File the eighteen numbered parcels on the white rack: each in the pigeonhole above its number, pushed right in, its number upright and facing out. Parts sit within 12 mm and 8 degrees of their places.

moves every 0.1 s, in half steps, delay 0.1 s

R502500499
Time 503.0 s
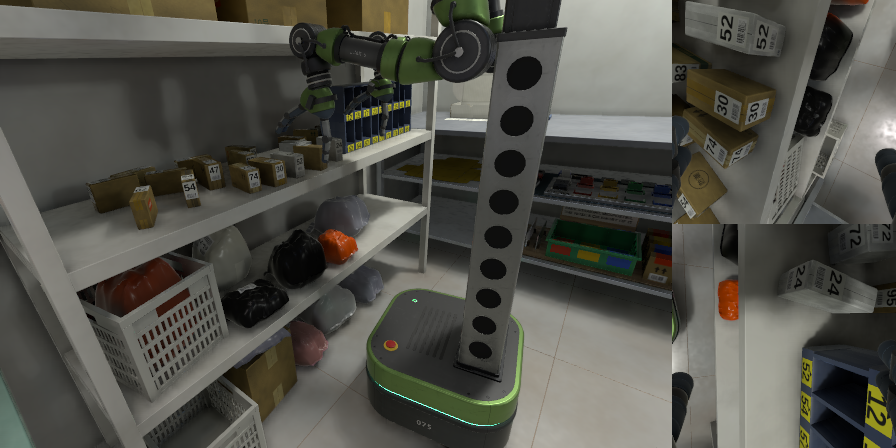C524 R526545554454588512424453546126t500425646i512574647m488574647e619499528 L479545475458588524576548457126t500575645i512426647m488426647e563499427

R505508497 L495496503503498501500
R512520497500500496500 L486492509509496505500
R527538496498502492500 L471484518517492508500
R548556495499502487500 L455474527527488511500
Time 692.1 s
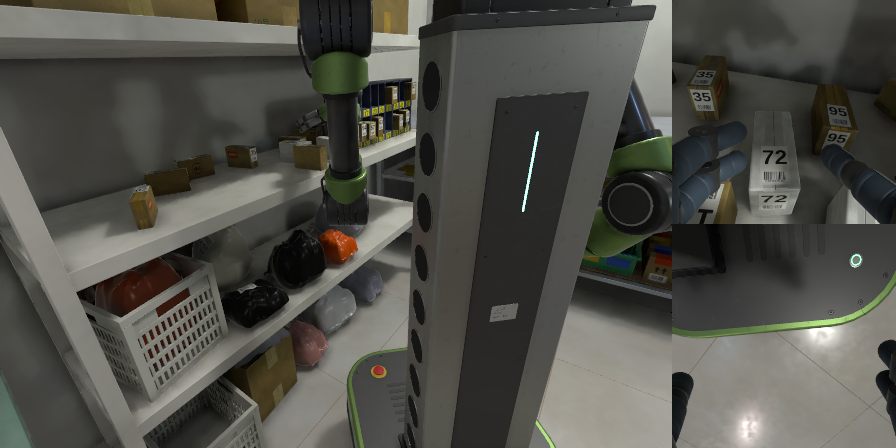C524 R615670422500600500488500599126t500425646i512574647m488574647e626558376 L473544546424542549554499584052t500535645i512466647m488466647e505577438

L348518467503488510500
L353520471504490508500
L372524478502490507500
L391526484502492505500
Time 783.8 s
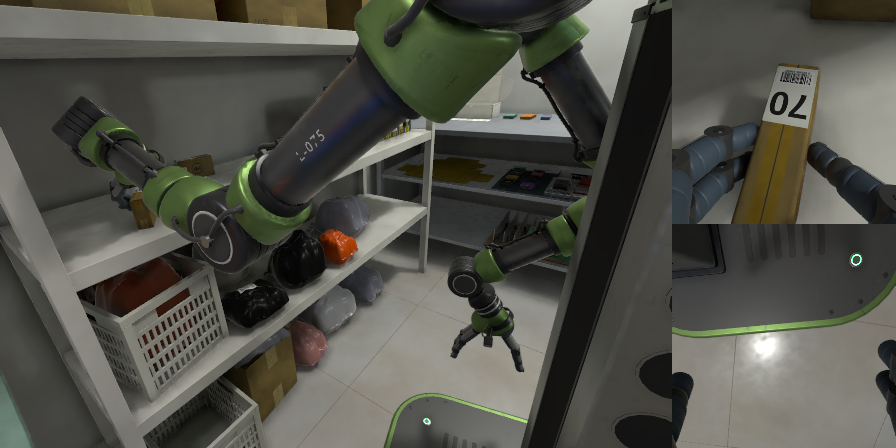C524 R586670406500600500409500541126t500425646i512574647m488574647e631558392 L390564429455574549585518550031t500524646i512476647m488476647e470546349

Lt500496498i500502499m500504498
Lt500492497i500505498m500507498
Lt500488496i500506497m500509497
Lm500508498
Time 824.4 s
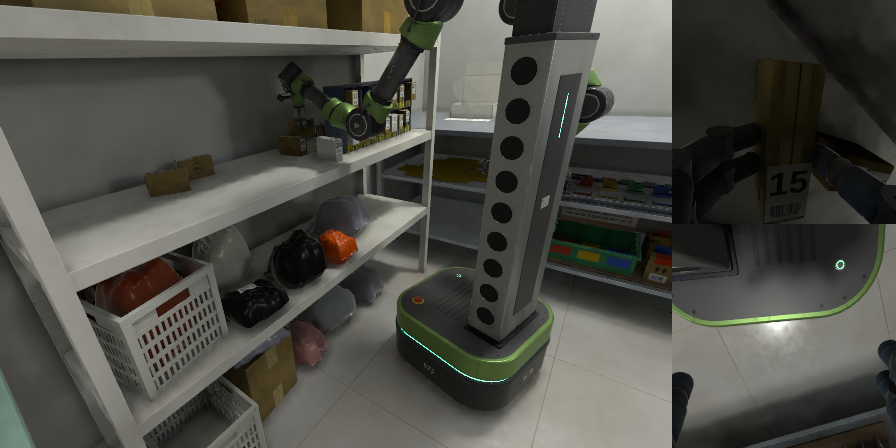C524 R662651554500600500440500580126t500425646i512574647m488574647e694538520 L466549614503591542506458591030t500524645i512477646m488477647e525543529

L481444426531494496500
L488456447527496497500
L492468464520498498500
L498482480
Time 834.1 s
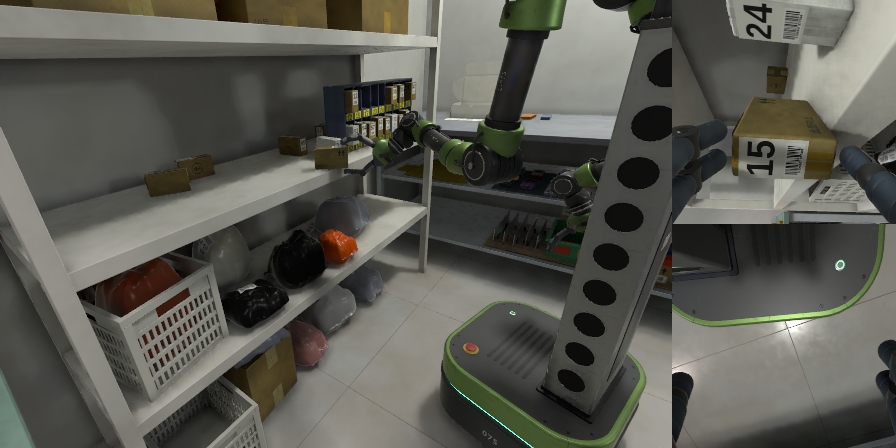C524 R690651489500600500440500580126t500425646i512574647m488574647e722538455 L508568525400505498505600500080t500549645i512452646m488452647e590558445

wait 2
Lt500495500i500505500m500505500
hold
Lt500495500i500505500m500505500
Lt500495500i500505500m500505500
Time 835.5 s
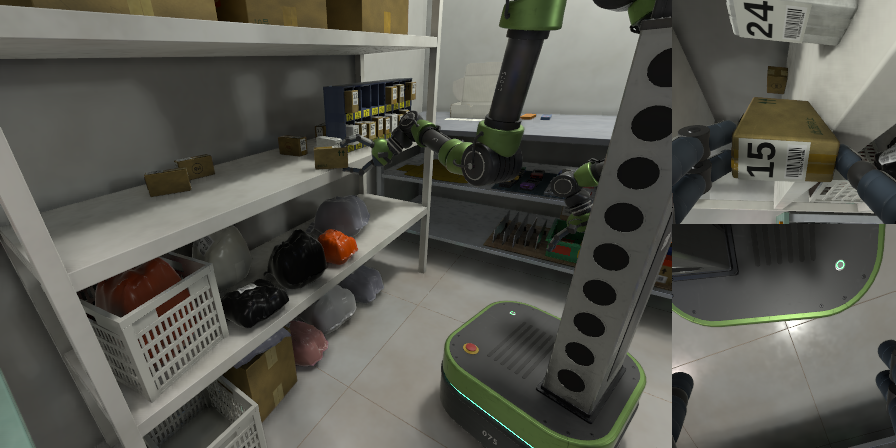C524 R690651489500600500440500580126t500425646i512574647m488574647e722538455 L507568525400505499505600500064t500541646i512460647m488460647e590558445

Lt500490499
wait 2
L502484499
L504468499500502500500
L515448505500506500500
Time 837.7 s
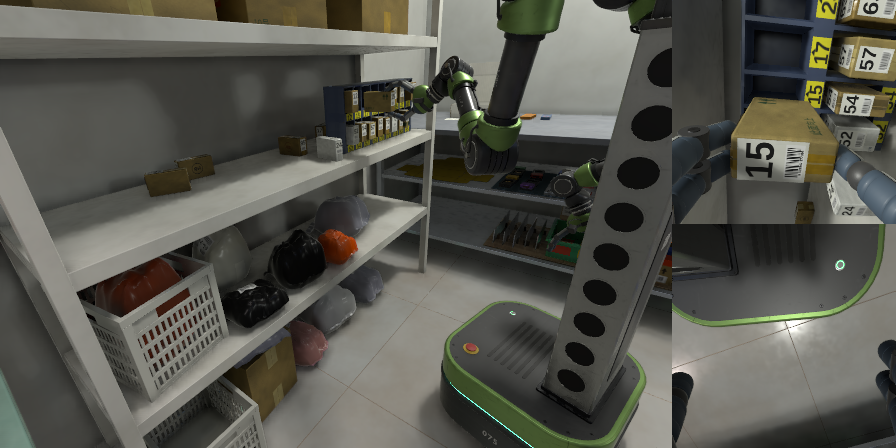C524 R690651489500600500440500580126t500425646i512574647m488574647e722538455 L549531563420505560504600497063t500540645i512460646m488460647e594555457

L494496508
hold
hold
L488500508
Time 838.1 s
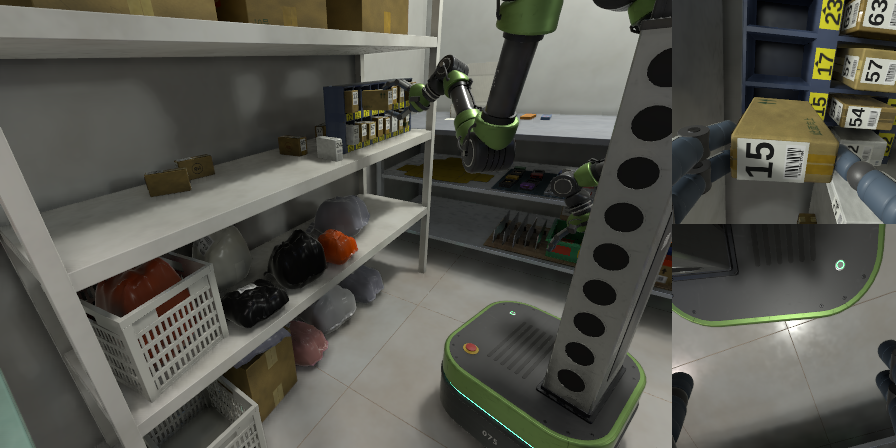C524 R690651489500600500440500580126t500425646i512574647m488574647e722538455 L548530566422505562504600496063t500540645i512460646m488460647e594555459

L476500518503502500500
L463500527
L458502531
L457500532
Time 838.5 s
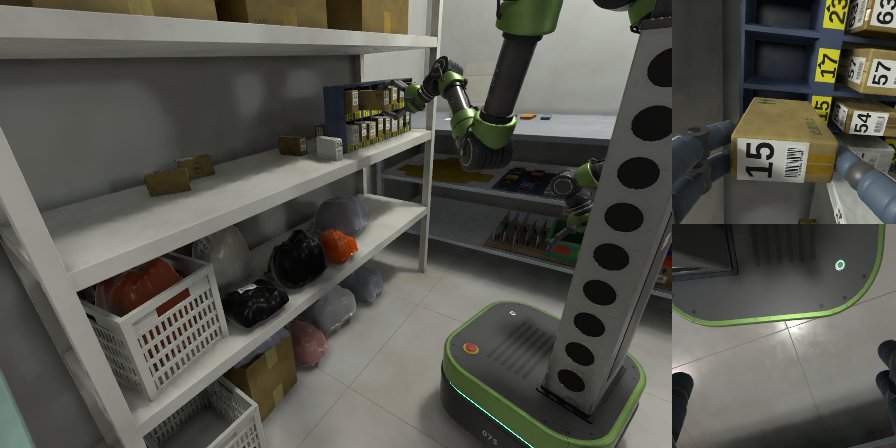C524 R690651489500600500440500580126t500425646i512574647m488574647e722538455 L544530569422505563504600497063t500540645i512460646m488460647e593554461

L457502532
L455500534
L452500536
L450502538
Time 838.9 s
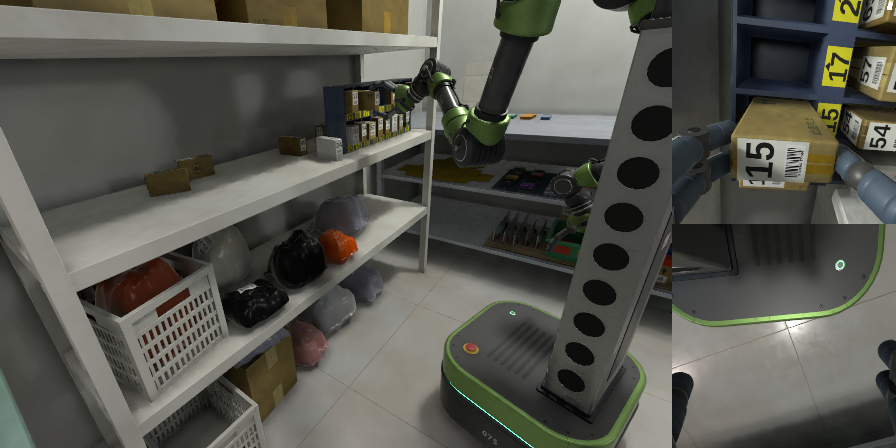C524 R690651489500600500440500580126t500425646i512574647m488574647e722538455 L537531575422505563504600498063t500540645i512460646m488460647e590553466

L449502536
L455502534
L464500526
L478498517
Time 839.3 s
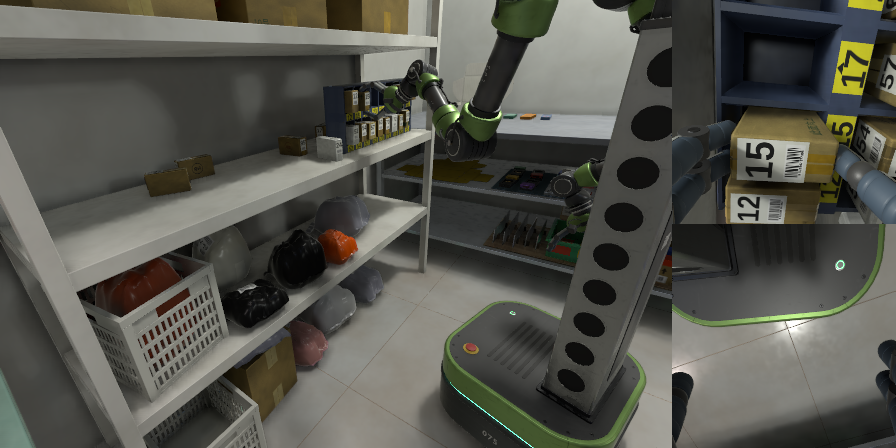C524 R690651489500600500440500580126t500425646i512574647m488574647e722538455 L529531581422505562504600498063t500540645i512460646m488460647e587550471

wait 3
Lt500492499i500507499m500507499
Lt500497500i500502500m500502500
Lt500501500i500499500m500499500
Lt500502500i500498500m500498500
Lt500503500i500497500m500497500
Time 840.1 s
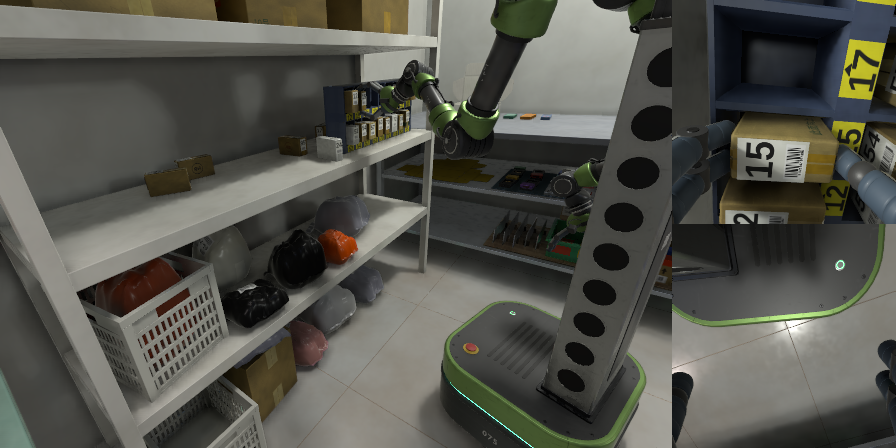C524 R690651489500600500440500580126t500425646i512574647m488574647e722538455 L526531584422505563504600498066t500542645i512458646m488458647e586549473

Lt500504500i500496500m500496500
Lt500505500
Lt500503500
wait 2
L502500496
L508500491
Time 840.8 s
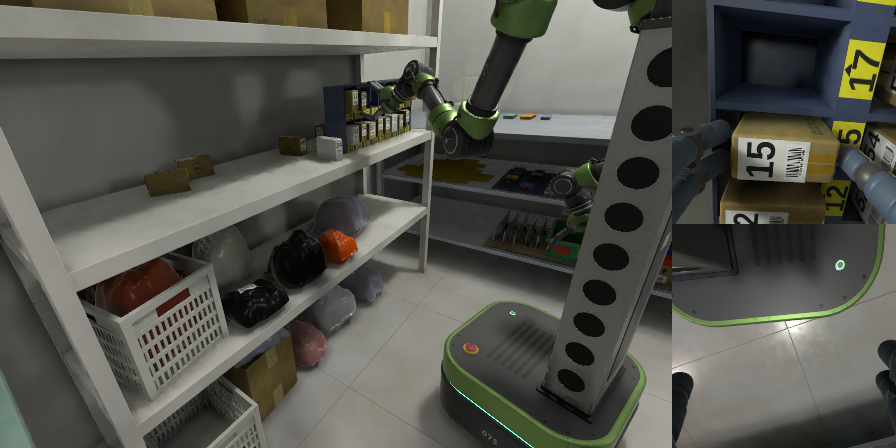C524 R690651489500600500440500580126t500425646i512574647m488574647e722538455 L526531584422505563504600498075t500546645i512455646m488455647e586549474

L520500483
L533498474
L541498467
L538498467
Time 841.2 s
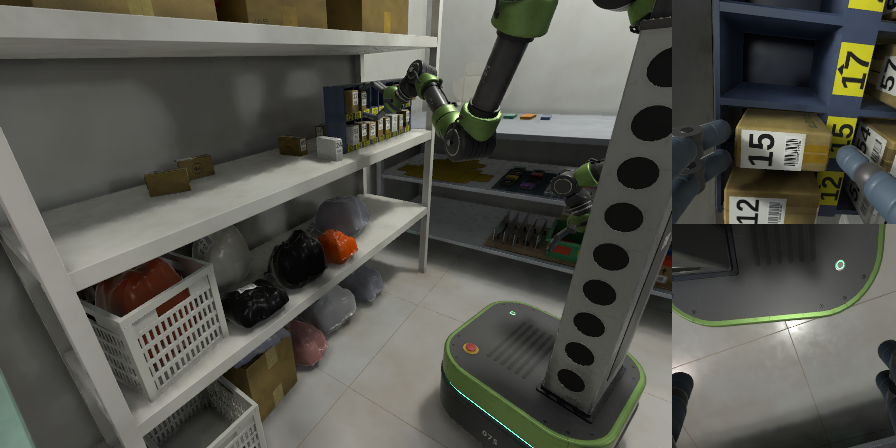C524 R690651489500600500440500580126t500425646i512574647m488574647e722538455 L530531581422505563504600498075t500546645i512455646m488455647e587550472

L529498475
L518500484
hold
hold
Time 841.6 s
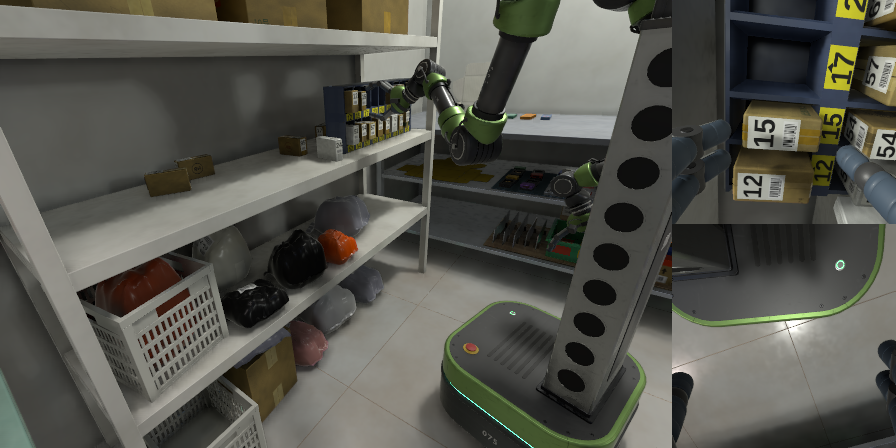C524 R690651489500600500440500580126t500425646i512574647m488574647e722538455 L534531577422505563504600498075t500546645i512455646m488455647e589552468

hold
L500502487500504494500t500495500i500504500m500504500
L498504476501508486500t500494500i500505500m500505500
L493510456503516473500i500505500m500505500
L489514441506522461500t500499500i500501500m500501500
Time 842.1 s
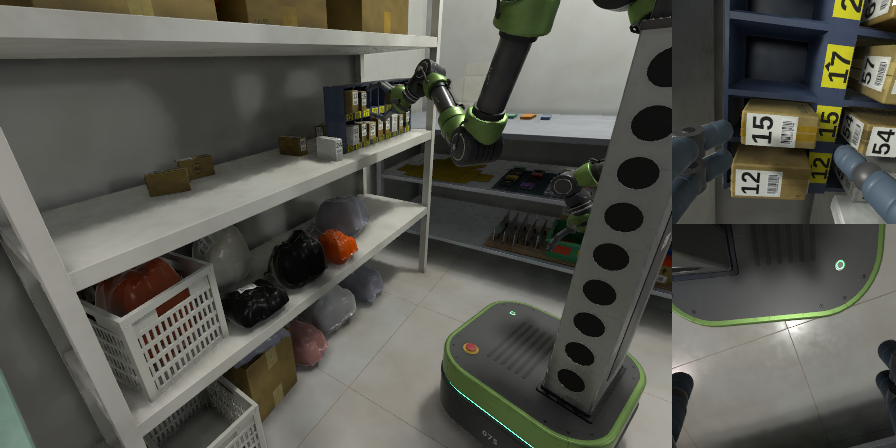C524 R690651489500600500440500580126t500425646i512574647m488574647e722538455 L535532576423507564507600498069t500543645i512457646m488457647e589552466

L480520428507528449500t500495500i500504500m500504500
L470522420506532442500t500499500i500502500m500502500
L463522418505534438500t500496500i500503500m500503500
L462522422506534439500t500501500i500501500m500501500
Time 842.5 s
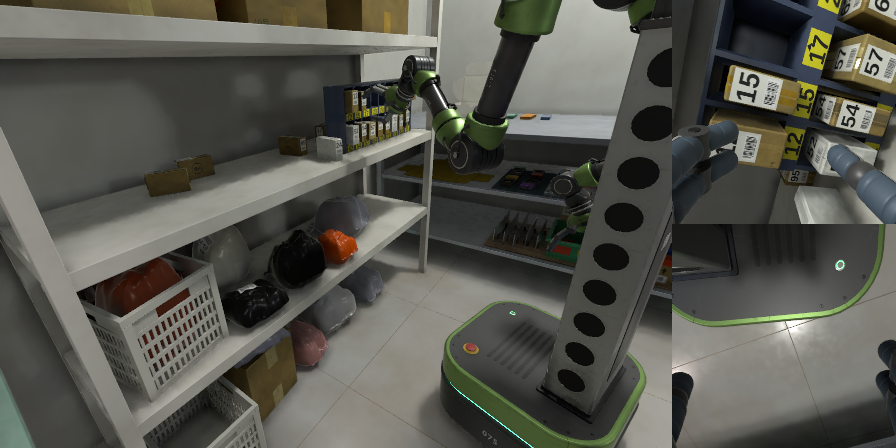C524 R690651489500600500440500580126t500425646i512574647m488574647e722538455 L533535567435521573528596498063t500540645i512460646m488460647e585555458

L464518431507530444500
L469516442506526452500
L476512457505520464500
L484508469503514476500
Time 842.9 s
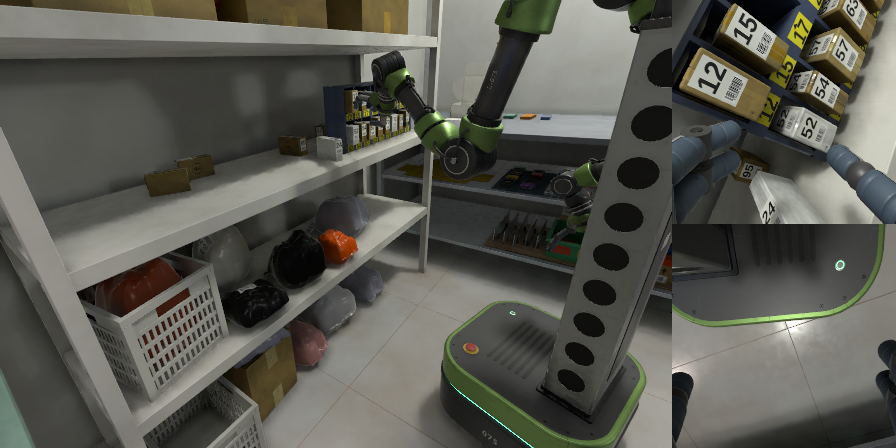C524 R690651489500600500440500580126t500425646i512574647m488574647e722538455 L526539553462537585560579492061t500540645i512461646m488461647e579555453

L491504484502508487500
hold
hold
hold
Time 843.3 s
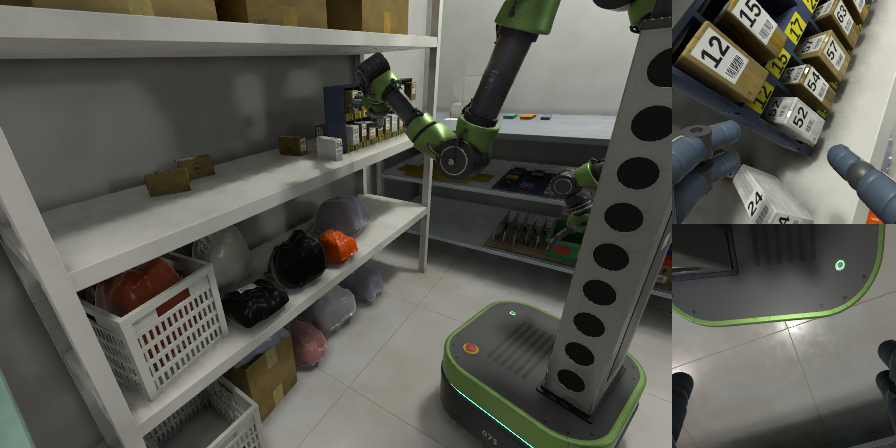C524 R690651489500600500440500580126t500425646i512574647m488574647e722538455 L524540550472539587568572489061t500540645i512461646m488461647e577555452

hold
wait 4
B502501500
B509504500
L502500499 B520510500
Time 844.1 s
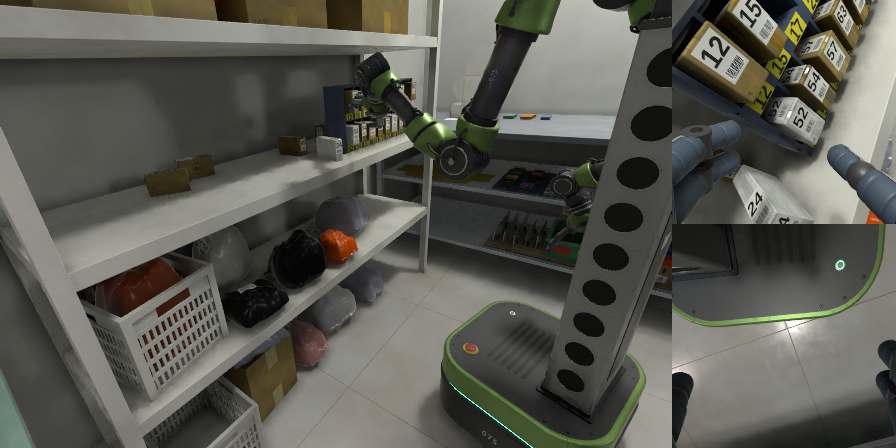C524 R689651489500600500440500580126t500425646i512574647m488574647e722538455 L524540550472539587568573489061t500540645i512461646m488461647e576555452

B531515499
B541520499
B549523499
B555527499
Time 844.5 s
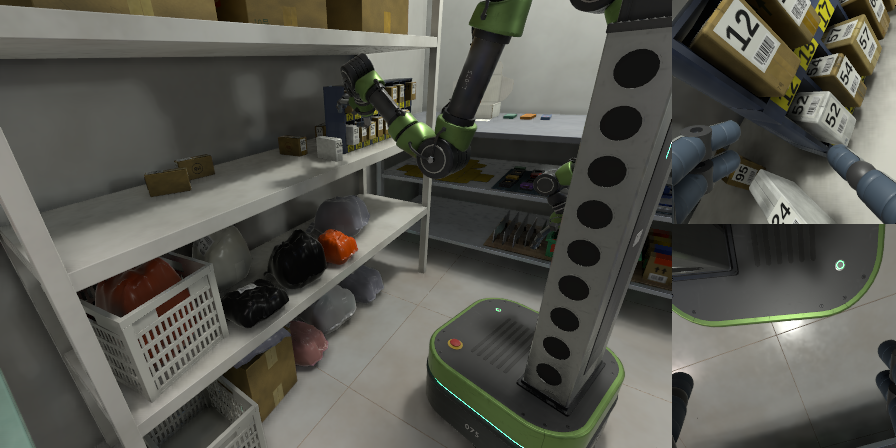C524 R679651495500600500440500580126t500425646i512574647m488574647e711538461 L514540555472539587568573489061t500540645i512461646m488461647e566555457

B559529499
B562530499
B563530499
B563530499
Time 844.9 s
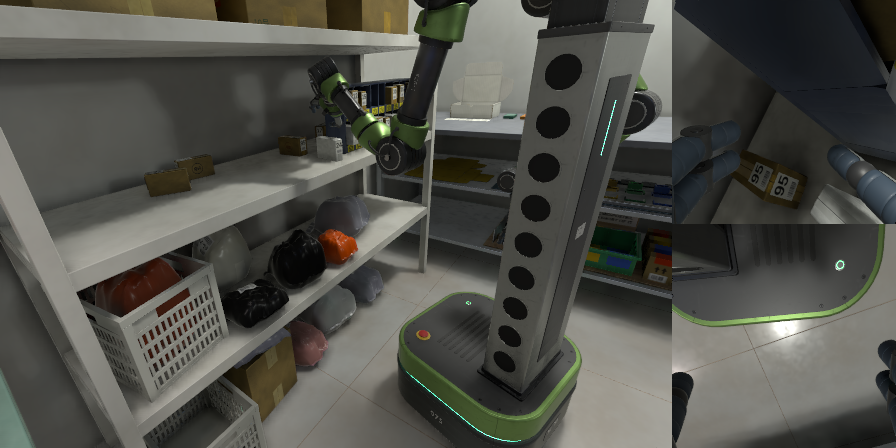C524 R652651508500600500440500580126t500425646i512574647m488574647e688538473 L487540570472539588568572489061t500540645i512461646m488461647e542555469

B560529499
B555526499
B548523499
B540519499
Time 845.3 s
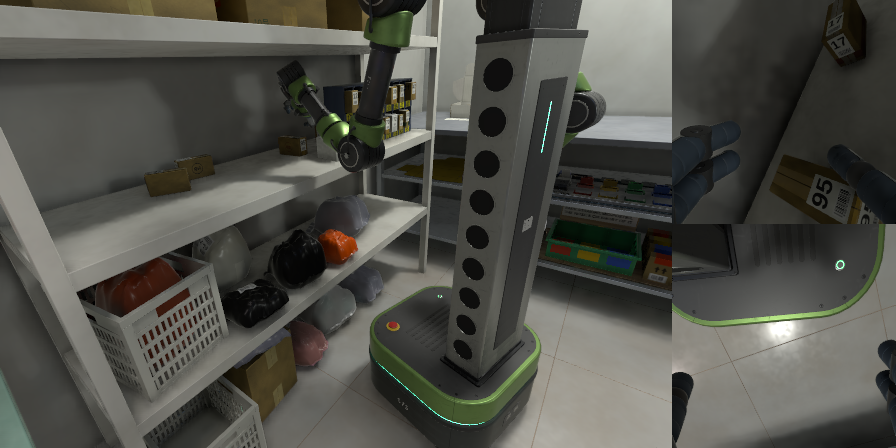C524 R631651519500600500440500580126t500425646i512574647m488574647e663538485 L466541581472540588568572489061t500540645i512461646m488461647e518555482

B531515499
B520510500
B510505500
hold
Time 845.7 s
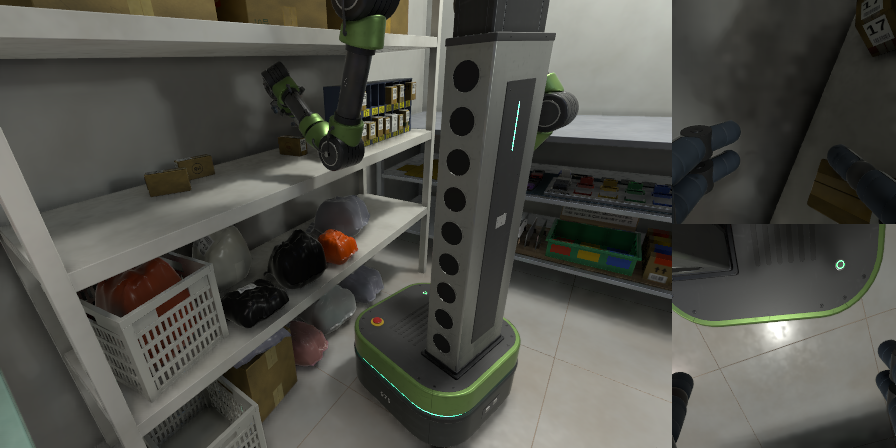C524 R617651527500600500440500580126t500425646i512574647m488574647e650538492 L452541589473540588568572489061t500540645i512461646m488461647e504555489

hold
hold
hold
hold
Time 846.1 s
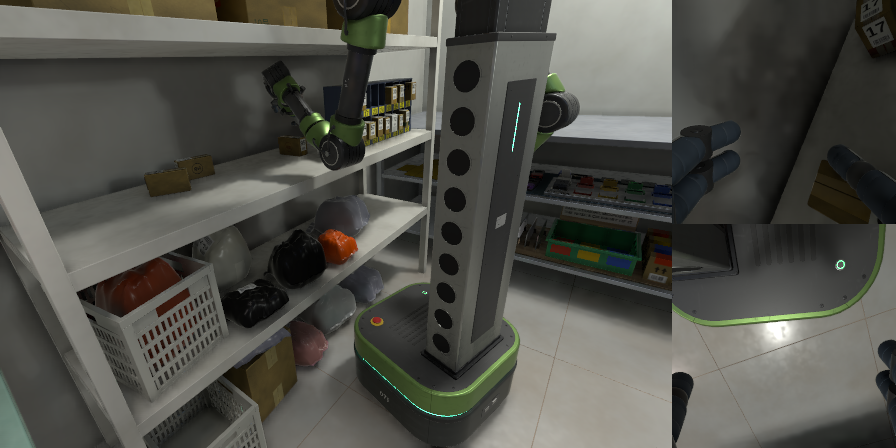C524 R617651526500600500440500580126t500425646i512574647m488574647e650538492 L453540588472539588568573489061t500540645i512461646m488461647e504555490

hold
hold
hold
L508500509502502496500
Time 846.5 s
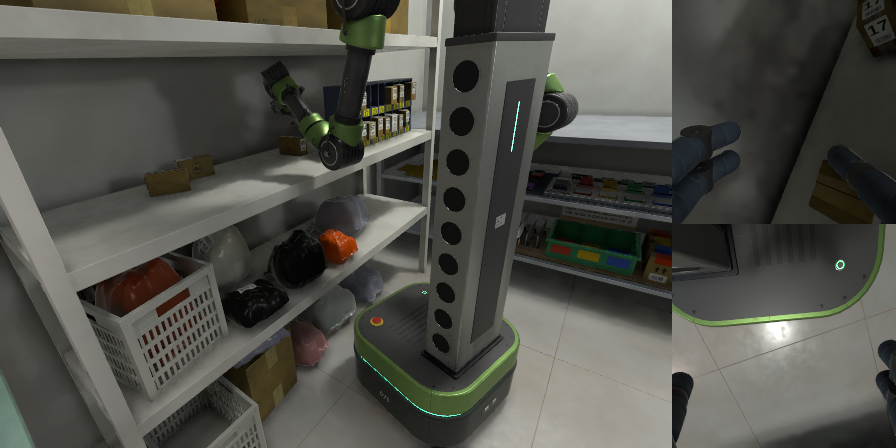C524 R617651527500600500440500580126t500425646i512574647m488574647e649538492 L452541589473539588568572489061t500540645i512461646m488461647e504555490

L514504522504504489500
L526510544504508478500
L536514565503514468500
L550518587504520456500
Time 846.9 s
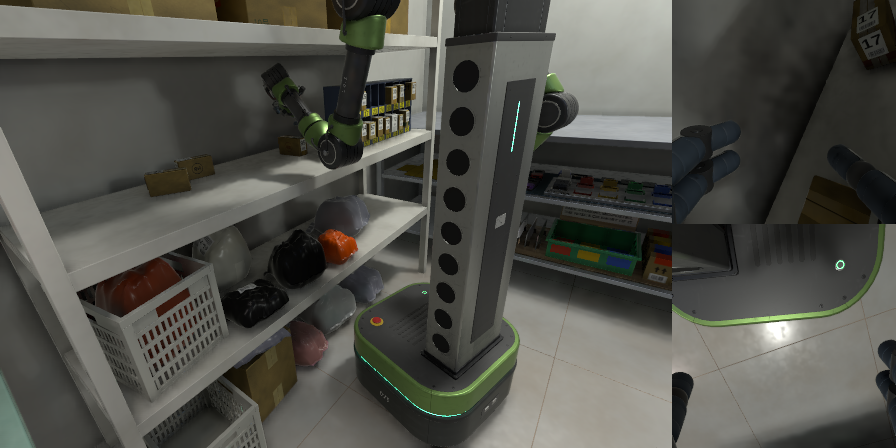C524 R617651527500600500440500580126t500425646i512574647m488574647e649538492 L454541592476540589572569488061t500540645i512461646m488461647e503555491

L560520604503524446500
L569522618501528438500
L573522622498530435500
L572522618497528436500
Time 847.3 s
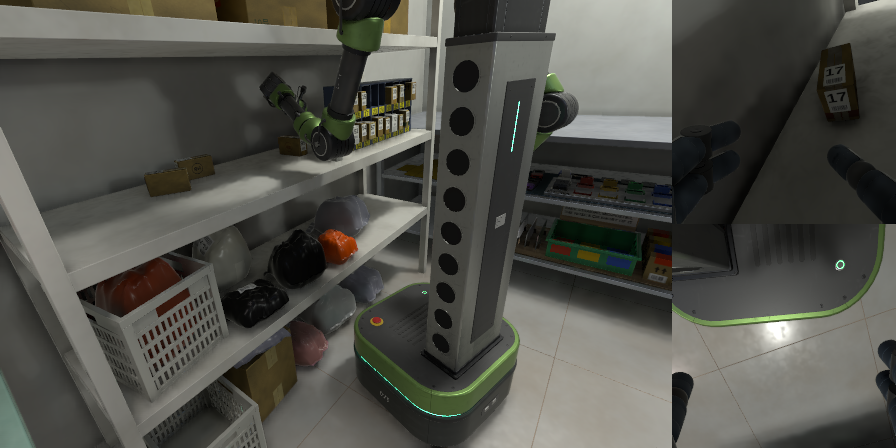C524 R617651527500600500440500580126t500425646i512574647m488574647e649538492 L466545611503542591588542477061t500540645i512461646m488461647e498551500

L567522606497526442500
L555522587499520450500
L545520569500516460500
L531518547499510472500
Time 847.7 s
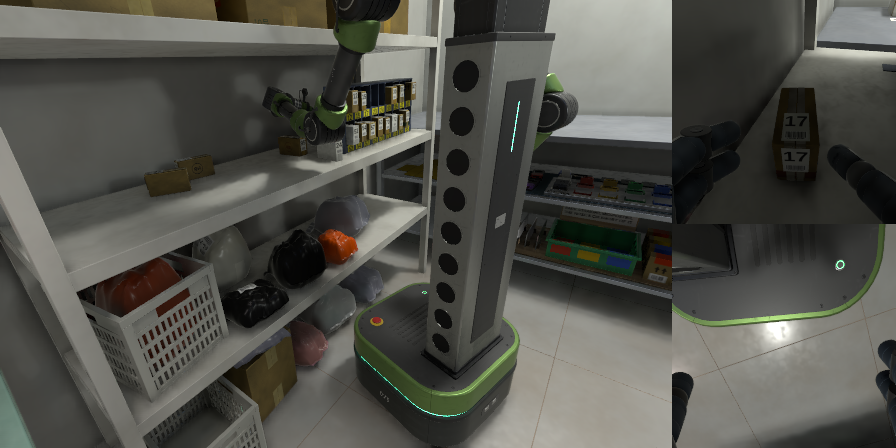C524 R617651527500600500440500580126t500425646i512574647m488574647e649538492 L477549629530538588593511464061t500540645i512461646m488461647e492542514

L521514532498506480500
L510510518
L505504506500502494500
hold
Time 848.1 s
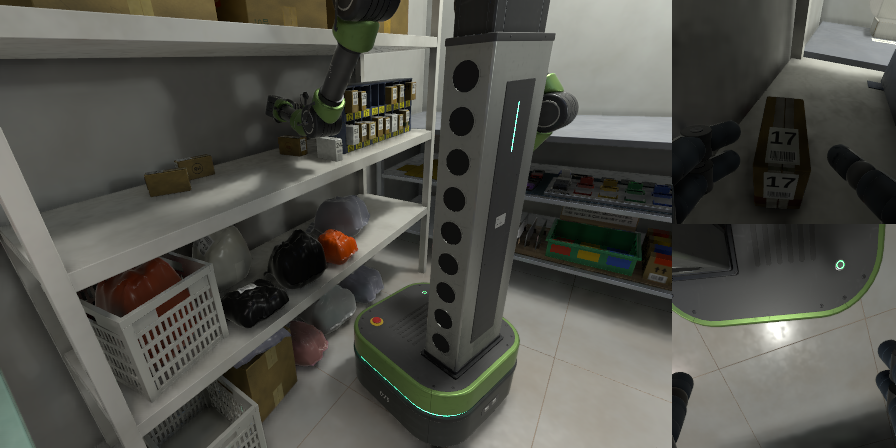C524 R617651527500600500440500580126t500425646i512574647m488574647e649538492 L481552634537535586592500460061t500540645i512461646m488461647e490538520

hold
hold
L501512502
L502528506
L506542510
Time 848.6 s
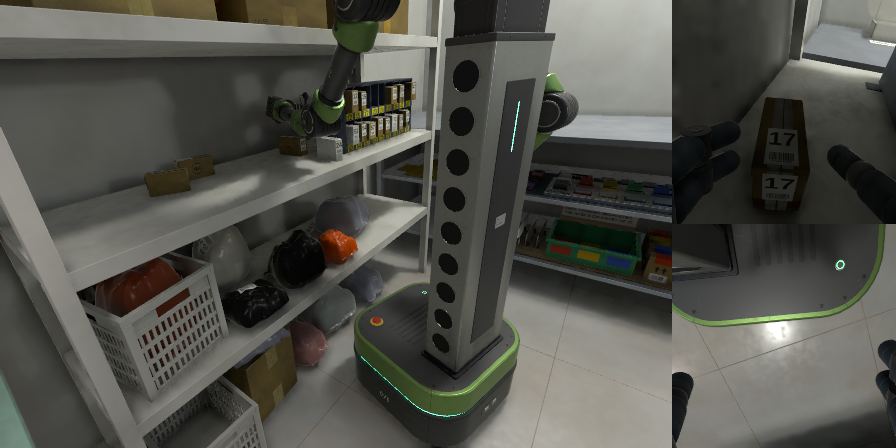C524 R617651527500600500440500580126t500425646i512574647m488574647e649538492 L481552635538534586592500460061t500540645i512461646m488461647e490537521

L508548512
L506544510
L507538508
L504524505
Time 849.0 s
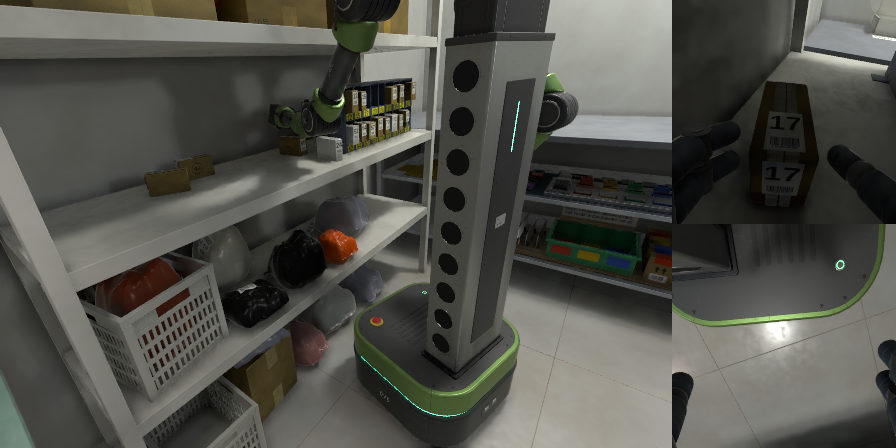C524 R617651527500600500440500580126t500425646i512574647m488574647e649538492 L482560637538534586592500460061t500540645i512461646m488461647e490536522

hold
hold
hold
Lt500496500i500504500m500504500
Lt500495500i500505500m500505500
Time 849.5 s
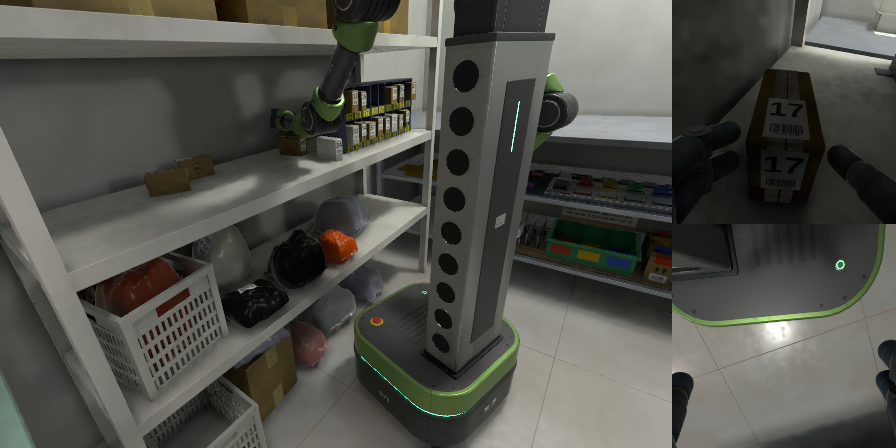C524 R617651527500600500440500580126t500425646i512574647m488574647e649538492 L482563637538534586592500460061t500540645i512461646m488461647e489536523

Li500505500m500505500
Lt500495500i500505500m500505500
Lt500495500i500505500m500505500
Lt500495500i500505500m500505500
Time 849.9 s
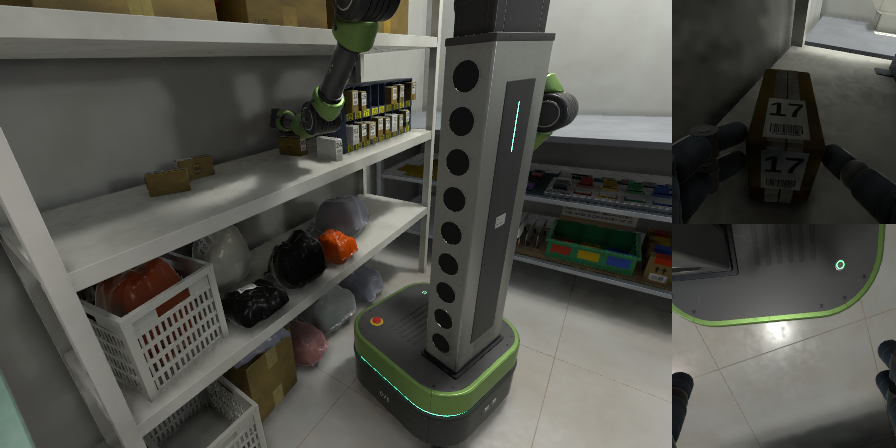C524 R617651527500600500440500580126t500425646i512574647m488574647e649538492 L482563637538534586592500460050t500534645i512467647m488467647e489536523

Lt500495500i500505500m500505500
Lt500498500i500502500m500502500
Lt500493499i500505499m500506499
Lt500488497i500509498m500509498
Lt500487497i500510498m500510498
Lt500486497i500511498m500511498
Lt500487497
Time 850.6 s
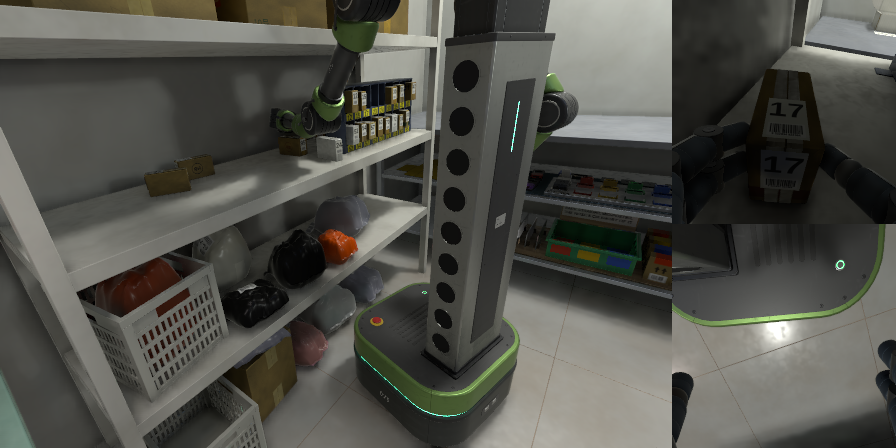C524 R617651527500600500440500580126t500425646i512574647m488574647e649538492 L482563637538534586592500460044t500531645i512469647m488469647e489536523

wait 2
L502484499
L500468497500498500500
L498454489503494500500
L494448478504486499500
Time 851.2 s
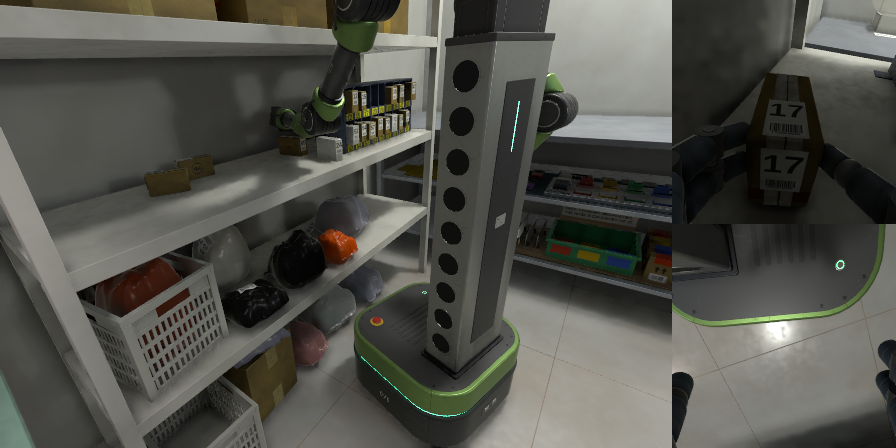C524 R617651527500600500440500580126t500425646i512574647m488574647e649538492 L482561637538534586592500460044t500530645i512469647m488469647e490536523

L486442459507478499500
L479430443510470496500
L472418423514462495500
L470408409519458494500
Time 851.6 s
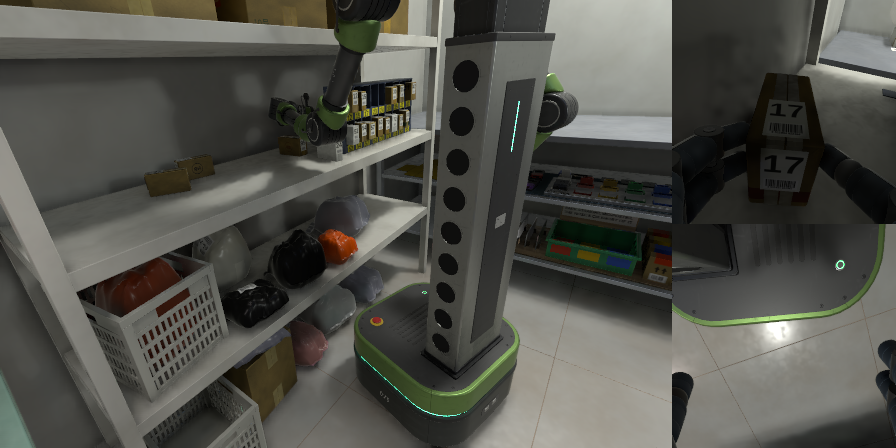C524 R617651527500600500440500580126t500425646i512574647m488574647e649538492 L479550631526531592596500473044t500530645i512469647m488469647e493543515

L468400397523454496500
L467394393529452496500
L467394393533452495500
L470398396536452495500
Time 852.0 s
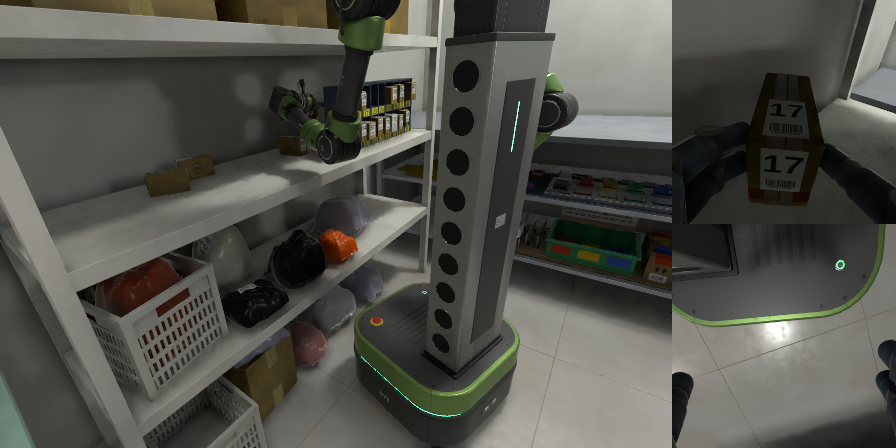C524 R617651527500600500440500580126t500425646i512574647m488574647e649538492 L473534614500519598600500500044t500530645i512469647m488469647e502553497

L472404402539454495500
L475410408538456498500
L478422421536462498500
L483436435531468499500
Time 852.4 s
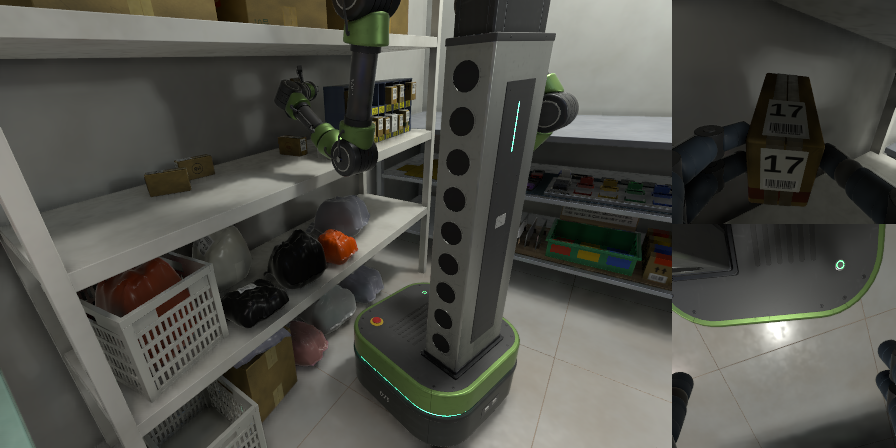C524 R617651527500600500440500580126t500425646i512574647m488574647e649538492 L468519600477501597597495523044t500530645i512469647m488469647e512558482

L487454452524478500500
L492470467517484501500
L495482483510492499500
hold
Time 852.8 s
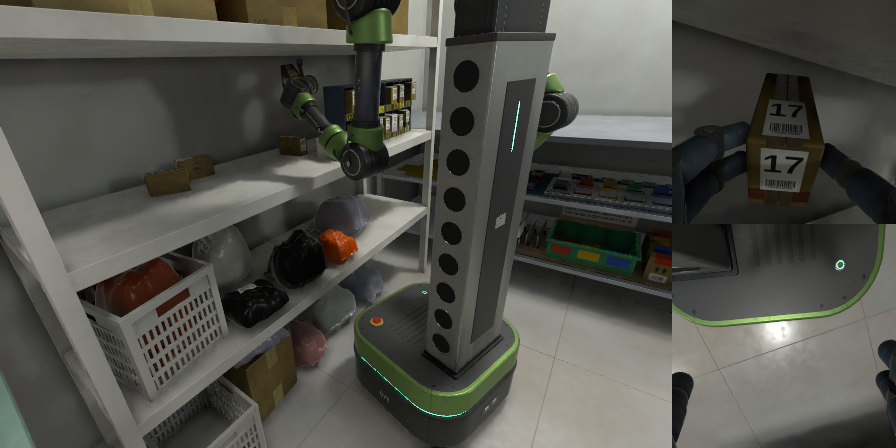C524 R617651526500600500440500580126t500425646i512574647m488574647e649538492 L465510590462486591592490537044t500530645i512469647m488469647e519559474

L500496497503498500500
L502500499
hold
hold
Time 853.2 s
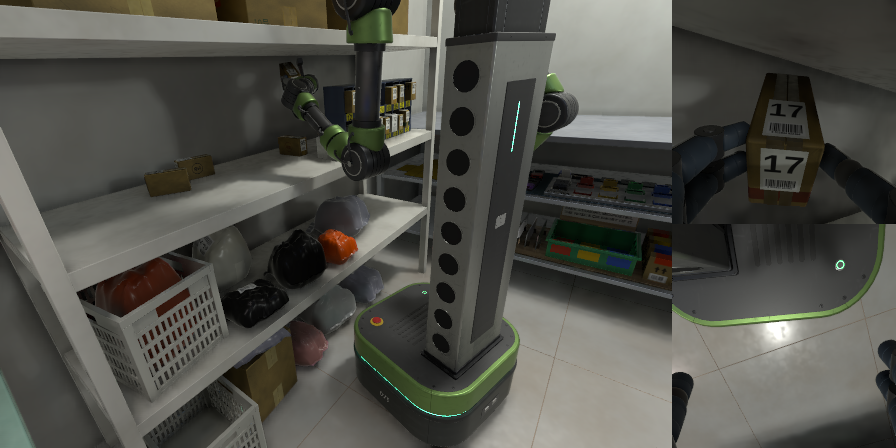C524 R617651527500600500440500580126t500425646i512574647m488574647e649538492 L465509589461485591592489538044t500530645i512469647m488469647e519559473

B497500500
B490500500
B479500500
B467499500
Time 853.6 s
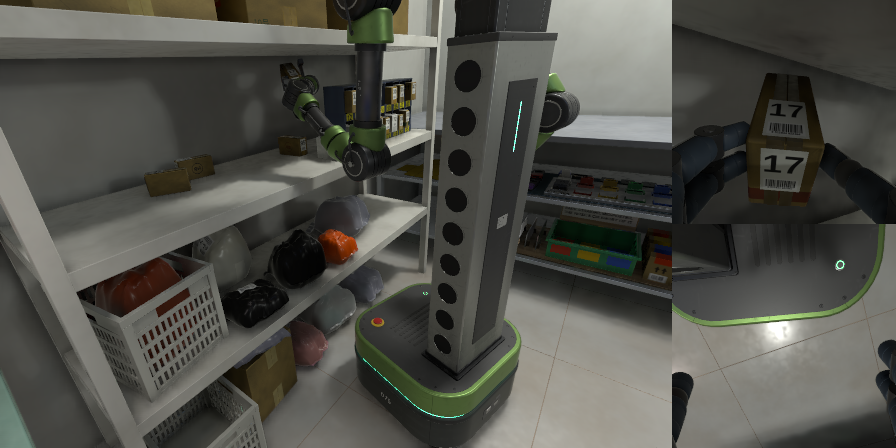C524 R618651525500600500440500580126t500425646i512574647m488574647e650538491 L465510588461485591592489538044t500530645i512469647m488469647e520559472

B455499499
B446499499
B439500499
B434499500
